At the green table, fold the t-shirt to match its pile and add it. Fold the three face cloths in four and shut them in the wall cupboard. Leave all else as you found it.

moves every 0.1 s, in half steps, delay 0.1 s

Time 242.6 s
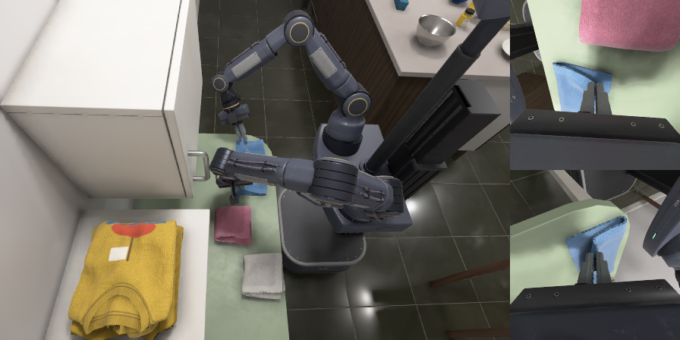C558 R508724421540574446589455504005e545632466 L505724369524595518403525497002e551629326

R490522499501502496500 L488524499
R494512498 L494512498
R498502499500500500500 L499502502
L502500501
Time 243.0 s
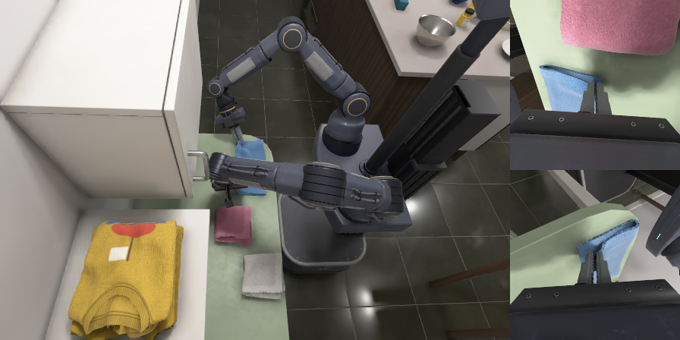C558 R506727421541573446588453503005e542635465 L503727369525595518403526497002e549632326

hold
hold
R498500499 L498500499
R496502499500500500513 L494502500499500502514
R496500499
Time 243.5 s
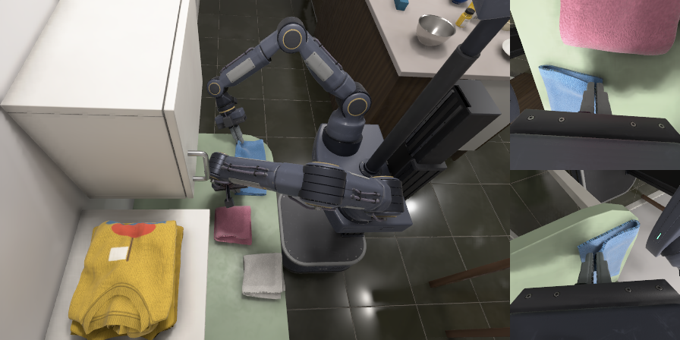C558 R505728421541573446588453503005e542636465 L503728369524595518403525497002e548633326

L500496500499500502500
R502496501 L501496498501500504500
R501496504 L501496498
R496496509499500502500 L497496497499500504500
